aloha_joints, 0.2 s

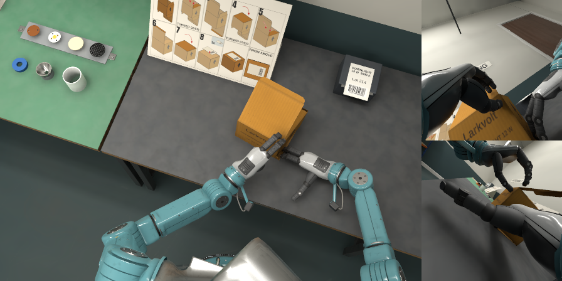R joints 38 15 -41 53 105 -50 -92, 513 -42 812, 14 46 -87, 23 84 48, 56, tips 119 18 57, 21 89 125, 4 88 124. L joints 13 21 -45 92 54 25 -35, 504 29 953, 81 -45 -37, -33 18 -93, 30, tips 15 -25 124, 21 -69 125, 4 -70 125. Torso joints 370. Base. Camera 90 83 2102, 30 11 -95, 32 -95 0
[0.232, 0.359, -0.790, 1.606, 0.945, 0.443, -0.604, 0.31, 0.015, -0.025, 0.124, 0.021, -0.069, 0.125, 0.004, -0.070, 0.125, 0.655, 0.268, -0.712, 0.920, 1.830, -0.879, -1.608, 0.58, 0.119, 0.018, 0.057, 0.021, 0.089, 0.125, 0.004, 0.088, 0.124, 0.370, 0.000, 0.000, 0.000]

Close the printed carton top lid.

[0.235, 0.359, -0.790, 1.604, 0.946, 0.442, -0.602, 0.31, 0.015, -0.024, 0.124, 0.021, -0.069, 0.125, 0.004, -0.070, 0.125, 0.665, 0.258, -0.729, 0.891, 1.810, -0.873, -1.596, 0.41, 0.119, 0.018, 0.057, 0.022, 0.082, 0.127, 0.006, 0.081, 0.126, 0.369, 0.000, 0.000, 0.000]
